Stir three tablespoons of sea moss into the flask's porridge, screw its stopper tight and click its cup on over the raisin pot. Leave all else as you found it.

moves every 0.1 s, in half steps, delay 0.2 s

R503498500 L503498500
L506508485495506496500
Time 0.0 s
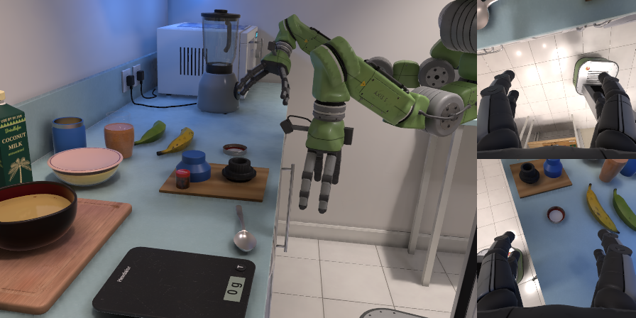C520 R521573598463574443412493547126t518426647i518574647m482574647r482426647e612555611 L544592459500600500534500594126t518574647i518426647m482426647r482574647e608557492

L513524462488514489500
L521538436481522481500
L526544413474532478500
L531540399469538475500
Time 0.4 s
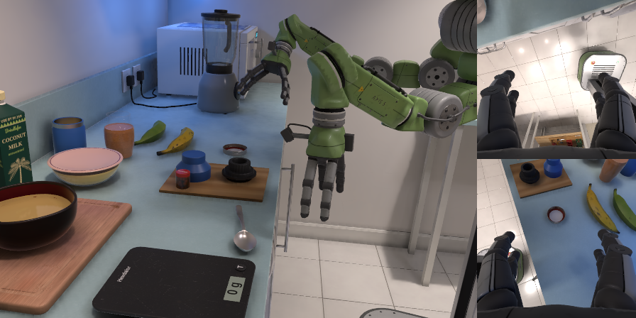C520 R521573598464574443412493547126t518426647i518574647m482574647r482426647e612555611 L547597451508599492544504590126t518574647i518426647m482426647r482574647e606558490

L535528394467542471500
L534516391465544470500
L533504390465546470500
L530492391465550467500
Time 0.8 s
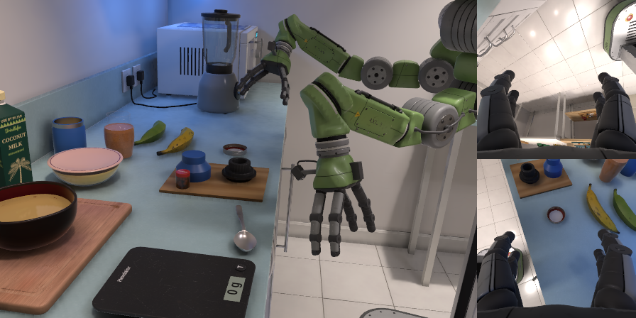C520 R521573597464574443412493547126t518426647i518574647m482574647r482426647e612555611 L553603430520593469567510573126t518574647i518426647m482426647r482574647e605562488

L528484390463550463500
L524472392462552460500
L520462394462554457500
L516452400460552453500
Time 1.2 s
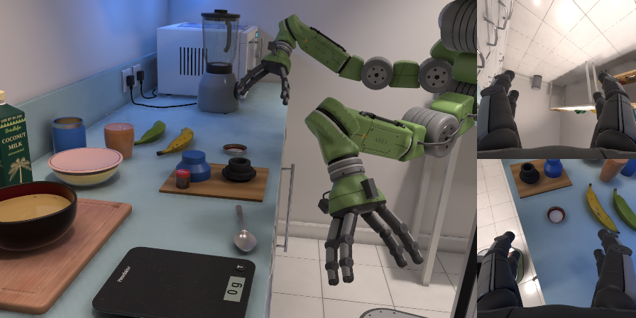C520 R521573597464574443412493547126t518426647i518574647m482574647r482426647e612555611 L560600401525571435593500537126t518574647i518426647m482426647r482574647e606568486

L510442408456552451500
L505436418456552448500
L503432428456550446500e525512506
L496430440454546444500e525510506
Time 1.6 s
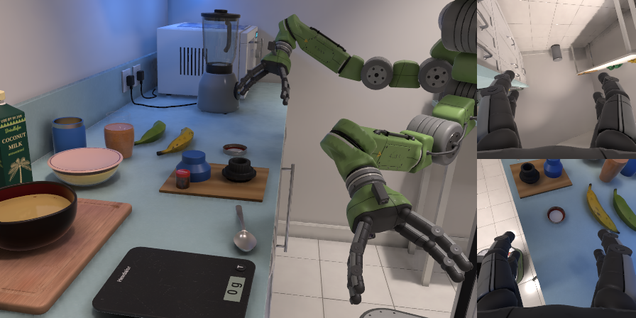C520 R521573597464574443412493547126t518426647i518574647m482574647r482426647e612555611 L562590382518544412596475507126t518574647i518426647m482426647r482574647e609571486

R503500502 L492430453455544443500e523510506
L487430463455542440500e523510506
L483432475453540439500e521508505
L481438489451540438500
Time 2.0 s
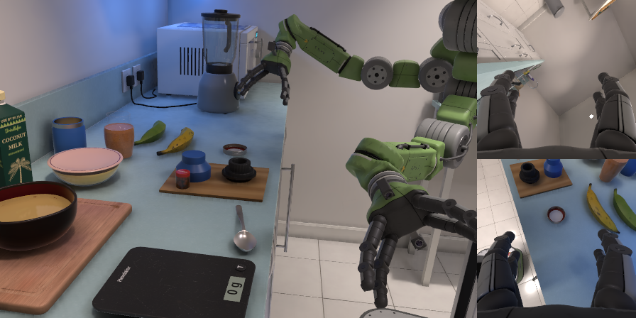C520 R521573598464574443412493547126t518426647i518574647m482574647r482426647e612555611 L559572368494507400571430491126t518574647i518426647m482426647r482574647e615574487

L478442499451538438500
L477448508453536439500
L475454517453536439500
L476460527452536440500
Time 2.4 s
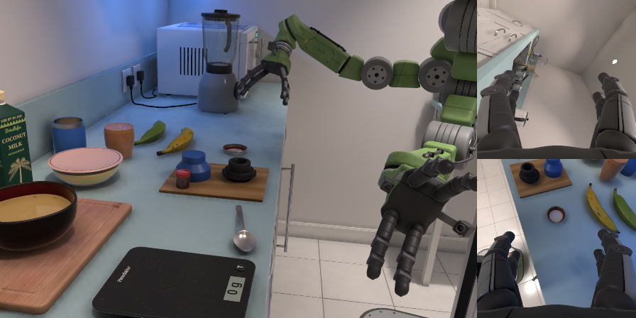C520 R521573598464574443412493547126t518426647i518574647m482574647r482426647e612555611 L554561366468485407535406503126t518574647i518426647m482426647r482574647e618575488

L476468537454534444500
L477472545452534448500
L478476554450536449500
L481476563448536452500
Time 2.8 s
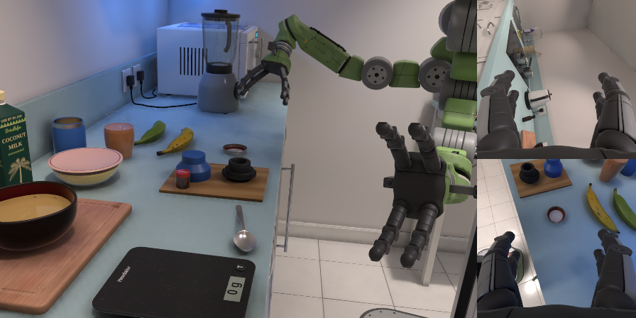C520 R521573598464574443412493547126t518426647i518574647m482574647r482426647e612555611 L546553373437478426496405532126t518574647i518426647m482426647r482574647e621578488

L483478571447538454500
L484480580443540456500
L488480588441542459500
L491484590438542460500
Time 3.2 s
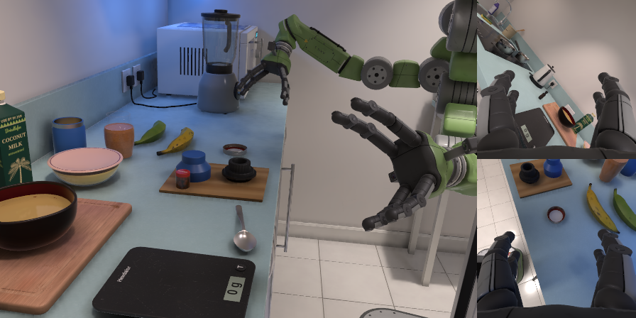C520 R521573598464574443412493547126t518426647i518574647m482574647r482426647e612555611 L541550388413482454478431569126t518574647i518426647m482426647r482574647e622582486

L493490591435542460500
L497498579441536465500
L500502562452528470500
L501502543466522478500
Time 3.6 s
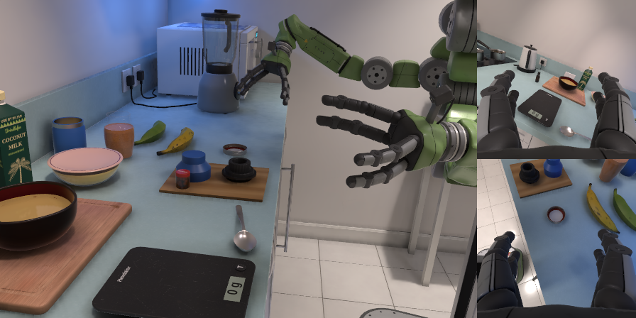C520 R521573598464574443412493547126t518426647i518574647m482574647r482426647e612555611 L538548408401498487488476596126t518574647i518426647m482426647r482574647e622581483

L502500528479516485500
L502498514489508492500
L503496507
hold
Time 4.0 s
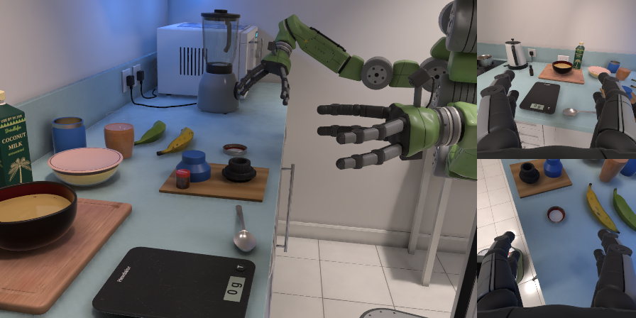C520 R521573598464574443412493547126t518426647i518574647m482574647r482426647e612555611 L538550416401512500499500600126t518574647i518426647m482426647r482574647e621579481

hold
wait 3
L506496502
hold
hold
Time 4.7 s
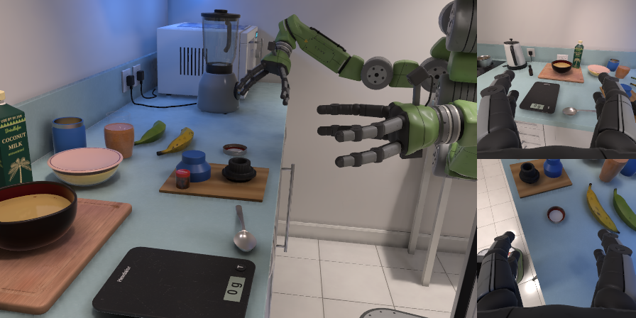C520 R521573598464574443412493547126t518426647i518574647m482574647r482426647e612555611 L538549417401512500500500600126t518574647i518426647m482426647r482574647e621579481

hold
B502500497
B505499488
B511497476
B516496464
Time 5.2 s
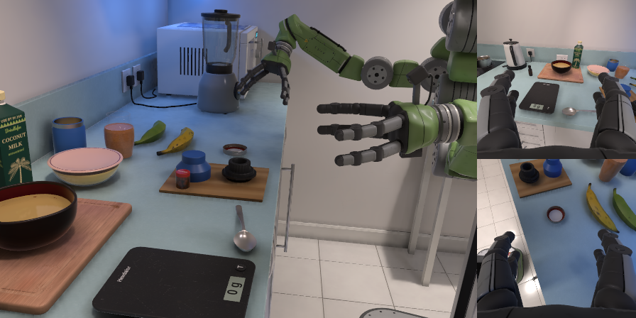C520 R521573599463574444412493548126t518426647i518574647m482574647r482426647e612555612 L537549418401512501501500600126t518574647i518426647m482426647r482574647e621579481

B521495453
B525493444
B529492437
B531492431
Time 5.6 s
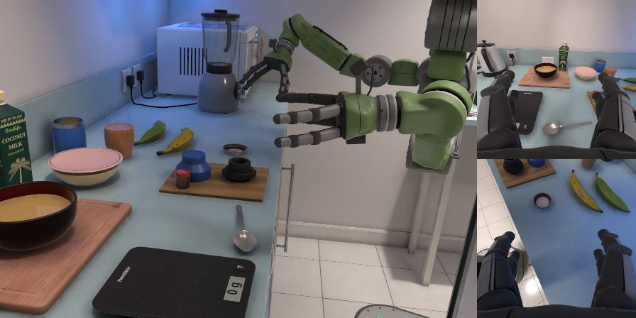C520 R523573620456574449419493558126t518426647i518574647m482574647r482426647e614555621 L516549439402512513513500599126t518574647i518426647m482426647r482574647e609579490

B533491426
B533490424
B534490424
B533491426
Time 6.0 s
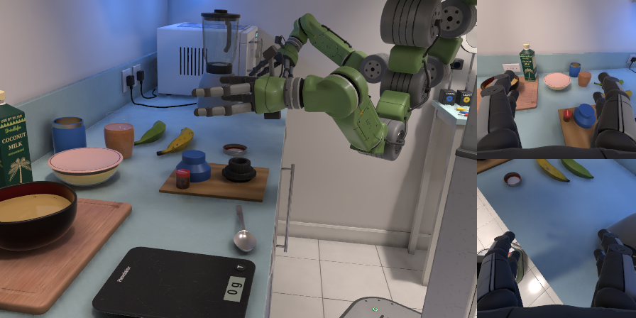C520 R531573658446574459433493574126t518426647i518574647m482574647r482426647e621555638 L485550482407512534534500594126t518574647i518426647m482426647r482574647e589579511

B531491430
B528492436
B525494444
B521495453
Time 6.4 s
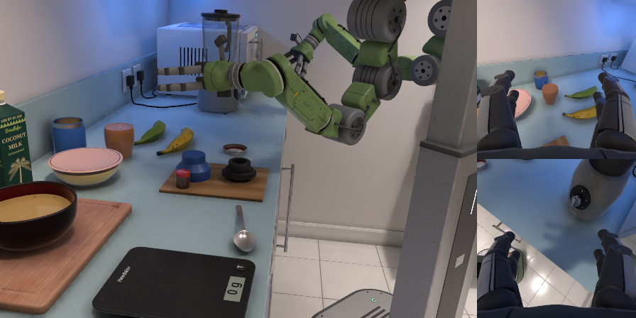C520 R551573698438574473453493588126t518426647i518574647m482574647r482426647e635555658 L464549538418512555556500583126t518574647i518426647m482426647r482574647e569579544

B516496463
B511497475
B506499487
hold
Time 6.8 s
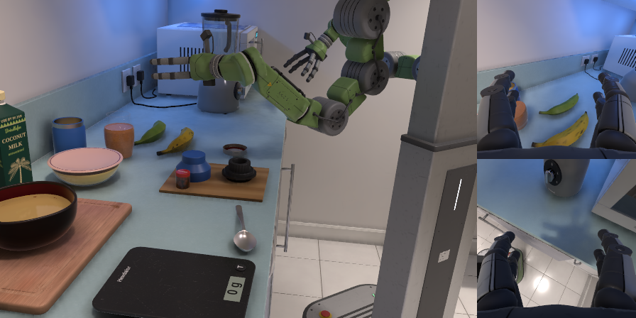C520 R564573714435574481464493593126t518426647i518574647m482574647r482426647e642555665 L458549566425512565565500576126t518574647i518426647m482426647r482574647e564579560

hold
hold
hold
hold
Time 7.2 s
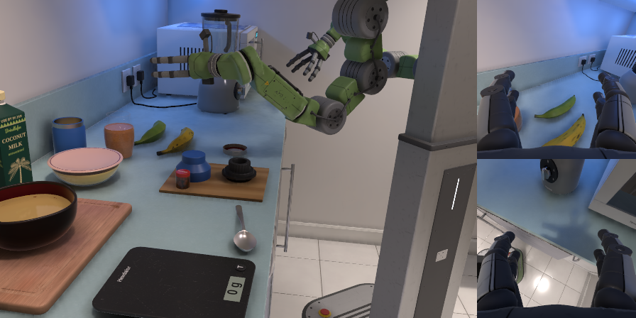C520 R565573714435574481465493593126t518426647i518574647m482574647r482426647e643555665 L458549567425512565566500575126t518574647i518426647m482426647r482574647e563579561

hold
hold
hold
hold
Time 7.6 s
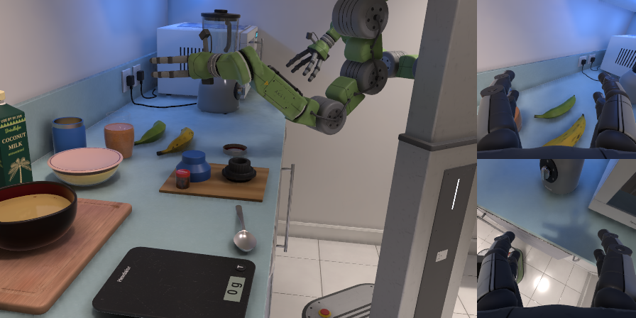C520 R565573715435574481465493593126t518426647i518574647m482574647r482426647e642555665 L458549568425512565566500575126t518574647i518426647m482426647r482574647e563579561

L491518481498492499500t500494500i500506500m500506500r500494500
L477538464498484496500t500489500i500511500m500511500r500489500
L465554450496472492500t500489500i500511500m500511500r500489500
L457566439495460489500t500497501i500504501m500504501r500496501
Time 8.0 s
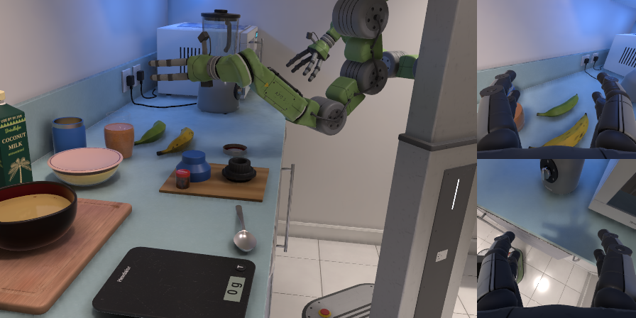C520 R565573715435574481465493593126t518426647i518574647m482574647r482426647e642555665 L456552565423513562563500578124t518570647i518430647m482430647r482570647e563579561

L457572434494454488500t500490502i500518503m500518503r500482503
L458570435493454490500t500501499i500503499m500503499r500497499
L466558445495464494500t500501498
L475546460496474495500t500501499i500499499m500499499r500501499
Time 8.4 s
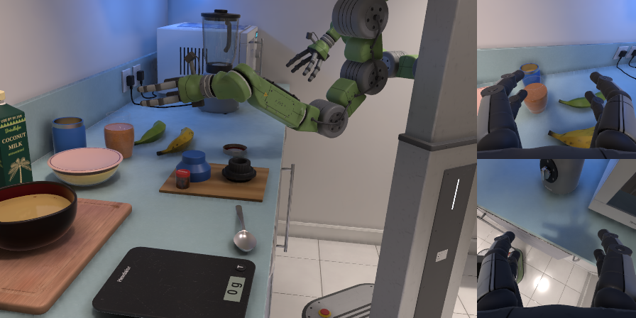C520 R565573715435574481465493593126t518426647i518574647m482574647r482426647e642555665 L445569549409523533534499594096t518558648i518446649m482446649r482554649e565582563

L482530470498484496500i500497499m500497499r500503499
L490518480498492499500t500499500
hold
L502500497500498500500
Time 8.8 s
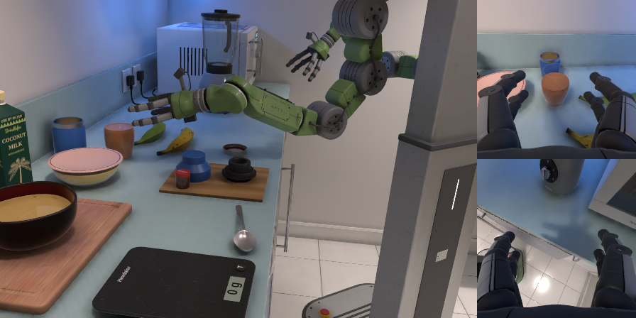C520 R565573715435574481465493593126t518426647i518574647m482574647r482426647e642555665 L440577542406526522523500597102t518560647i518442647m482442647r482558647e565583563

Li500499500m500499500r500501500
hold
hold
hold
L488514503t500498500i500502500m500502500r500498500
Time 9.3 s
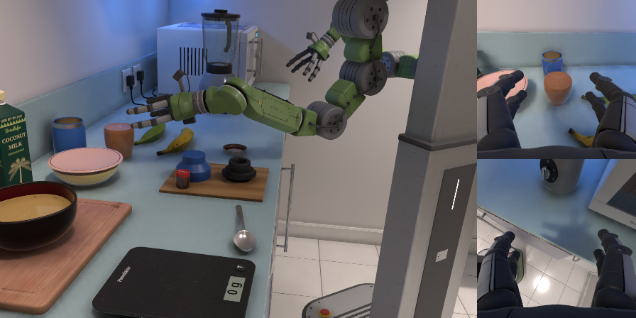C520 R565573715435574481465493593126t518426647i518574647m482574647r482426647e642555665 L440577542406526521521500598104t518560647i518440646m482440646r482560646e565583563

L471530509t500492500i500511501m500511501r500489501
L459542512t500497500i500503500m500503500r500498500
L452550515500498500500t500496501i500507501m500507501r500493501
L452550515t500501500i500498500m500498500r500502500
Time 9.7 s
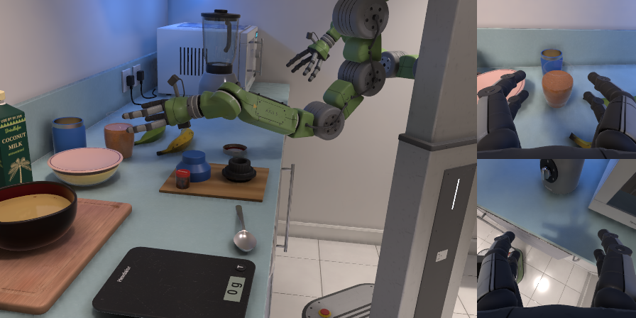C520 R565573715435574481465493593126t518426647i518574647m482574647r482426647e642555665 L435582543406526521522500598094t518555647i518446647m482446647r482554647e563583562

L459542512
L473530507
L485516504
L493508503
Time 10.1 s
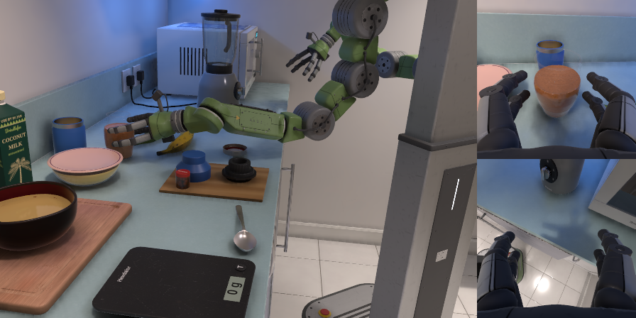C520 R565573715435574481465493593126t518426647i518574647m482574647r482426647e642555665 L424593546406526520521500598095t518556647i518445647m482445647r482555647e555583561

L497506500
hold
hold
hold
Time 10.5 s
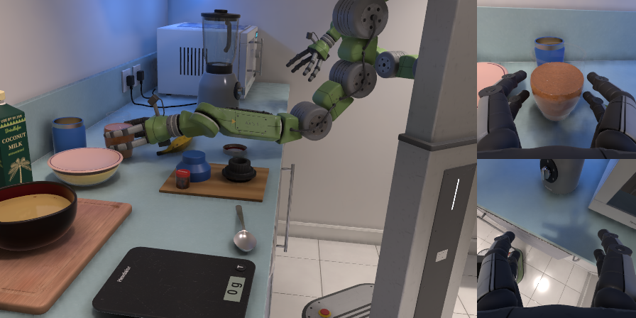C520 R565573715435574481465493593126t518426647i518574647m482574647r482426647e643555665 L423595546406526520521500598095t518556647i518445647m482445647r482555647e554583561

L503496500t500493500i500504500m500504500r500496500
Lt500488500i500510500m500510500r500490500
Lt500488500i500511500m500511500r500489500
L503498500t500496500i500511500m500511500r500489500
Lt500501500i500506500m500505500r500495500
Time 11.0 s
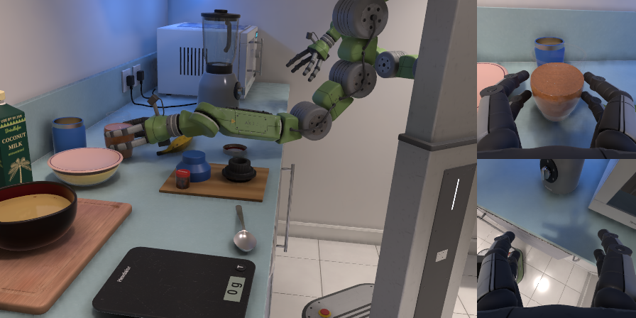C520 R565573715435574481465493593126t518426647i518574647m482574647r482426647e642555665 L423595546406526520521500598081t518548647i518451647m482451647r482549647e554583561

Lt500488500i500524498m500522498r500479498
Lt500475497i500539492m500537492r500463492
Lt500472495i500543489m500541489r500458489
Lt500472495m500540490
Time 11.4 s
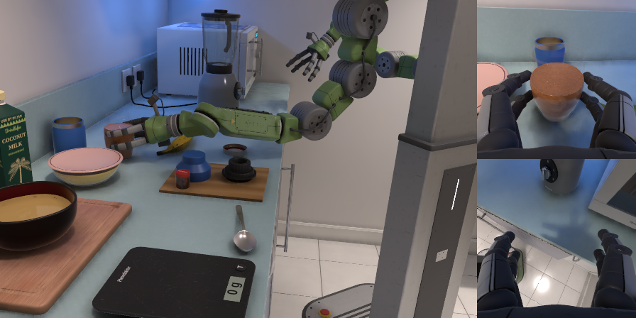C520 R565573715435574481465493593126t518426647i518574647m482574647r482426647e642555665 L423595546406526520521500598077t518547647i518454647m482456647r482546647e554583561

hold
Lr500459490
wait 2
L511472505500508500500
L523448516500516500500
L540426529500526503500
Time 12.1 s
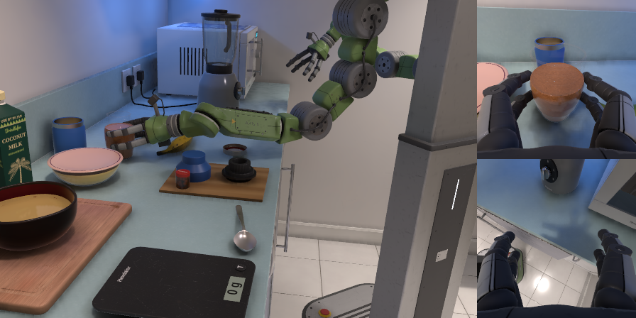C520 R565573715435574481465493593126t518426647i518574647m482574647r482426647e642555665 L423595547406526521522500598076t519546647i518455647m482456647r482545647e554583561

L563422543500536503500
L576428552500542503500
L578444559500544503500
L580460560502544501500
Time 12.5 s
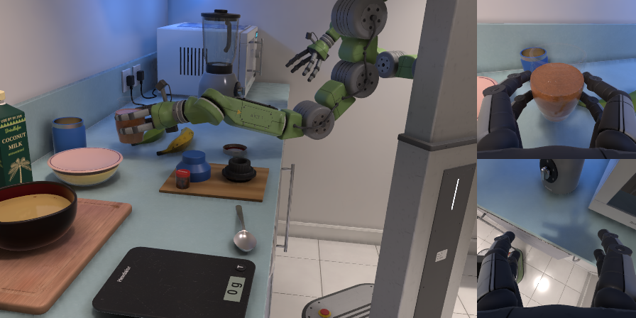C520 R564573715435574481465493593126t518426647i518574647m482574647r482426647e643555665 L431584554411526537539500592076t519546647i518455647m482456647r482545647e557582561

L582470564502544501500
L583480565500544503500
L585486567499546502500
L585492567500546500500
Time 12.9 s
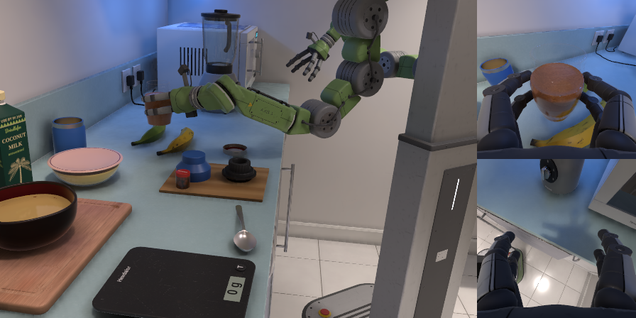C520 R565573715435574481465493593126t518426647i518574647m482574647r482426647e643555665 L449576568427526563566499576076t519546647i518455647m482456647r482545647e561581561

L583500565502546501500
L583508565502546501500
L581518566502546501500
L577530564502544501500
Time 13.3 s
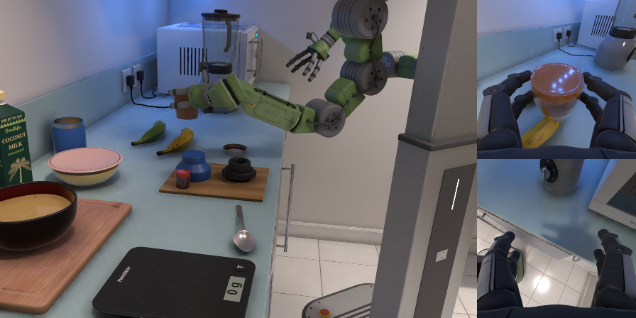C520 R565573715435574481465493593126t518426647i518574647m482574647r482426647e643555665 L467576583452526583586500550076t519546647i518455647m482456647r482545647e564581563

L572538557500542500500
L557540544500536500500
L536540529502528501500
L523536516502518501500
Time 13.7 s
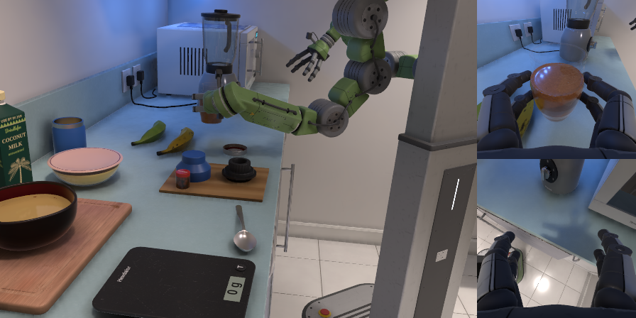C520 R565573715435574481465493593126t518426647i518574647m482574647r482426647e642555665 L484583598480526594598500520076t519546647i518455647m482456647r482545647e567582566

L517530510500512500500
L509522504
L504514501
L503508500
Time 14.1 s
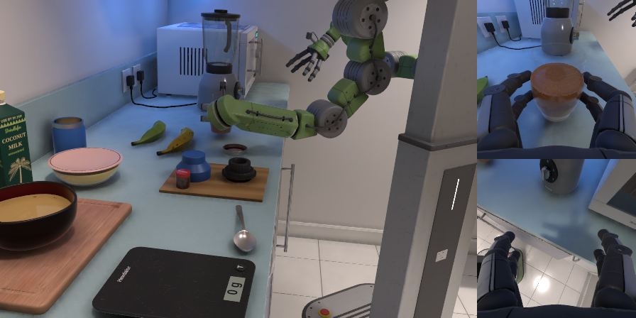C520 R565573715435574481465493593126t518426647i518574647m482574647r482426647e642555665 L490592603495526596600500505076t519546647i518455647m482456647r482545647e566583567

L504504498
hold
hold
hold
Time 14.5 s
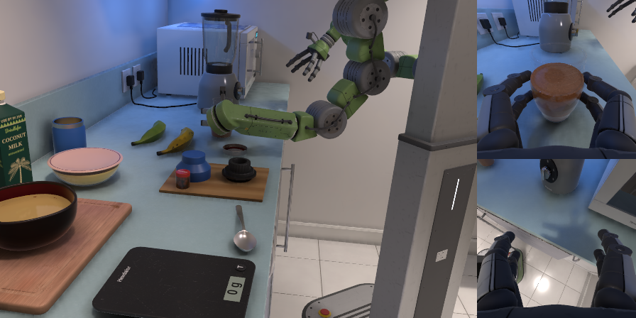C520 R565573715435574481465493593126t518426647i518574647m482574647r482426647e643555665 L490595603495526597600500505076t519546647i518455647m482456647r482545647e566583567

hold
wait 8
R498496506514484501500t500505500i500495500m500495500r500505500 L503500502t500486499i500522498m500521498r500478498
R493494510530468500500t500511500i500489500m500489500r500511500 Lt500499500i500500501m500500501r500500501
R493494510541454498500t500511500i500489500m500489500r500511500 L503500500t500501500i500499500m500499500r500501500
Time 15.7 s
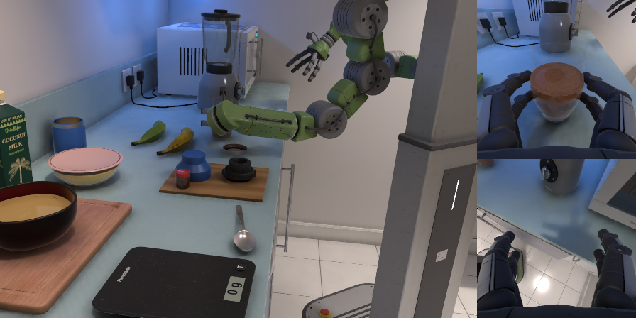C520 R565573715435574481463492593126t518426647i518573647m482573647r482427647e642555665 L490595603495526597600500505076t519546647i518455647m482456647r482545647e566583567

R493494507548442498500t500509499i500489499m500489499r500511499 Lt500502500i500499500m500499500r500501500
R493492503551436498500t500506500i500489500m500489500r500511500 L503500500t500502500i500499500m500499500r500501500
R497492498550434496500t500505500i500489500m500489500r500511500 L502498497t500502500i500498500m500498500r500502500
R501492496548432495500t500506500i500488500m500488500r500512500 L502496484t500507500i500492500m500490500r500509500
